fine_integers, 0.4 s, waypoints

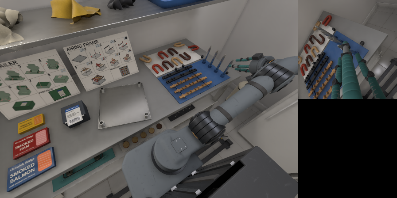R 291 -712 143, 77 -23 -59, -29 -96 -1, 52. Base. Camera 3 131 667, 51 -29 -81, -50 -87 0
29096,-71216,14341,26639,-4084,13518,5169,0,0,0

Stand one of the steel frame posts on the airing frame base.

33145,-72611,10939,26431,-4154,13638,5169,0,25,-1
